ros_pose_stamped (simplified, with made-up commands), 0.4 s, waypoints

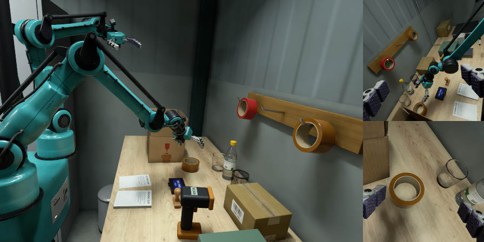R 687 172 169, 53 49 -69, 77 -63 14, 116. L 352 308 643, 57 -74 -36, -82 -54 -19, 116. Camera 412 -782 559, 21 95 -25, 98 -19 8
right_pose: {position: {x: 0.6874, y: 0.1720, z: 0.1693}, orientation: {x: -0.819, y: -0.418, z: -0.379, w: 0.108}}
right_gripper: {position: 0.1160}
left_pose: {position: {x: 0.3515, y: 0.3082, z: 0.6434}, orientation: {x: 0.698, y: -0.437, z: 0.531, w: 0.199}}
left_gripper: {position: 0.1160}

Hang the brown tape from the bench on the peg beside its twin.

right_pose: {position: {x: 0.7040, y: 0.2239, z: 0.0488}, orientation: {x: -0.832, y: -0.454, z: -0.280, w: 0.151}}
left_pose: {position: {x: 0.3517, y: 0.3081, z: 0.6434}, orientation: {x: 0.698, y: -0.438, z: 0.531, w: 0.198}}
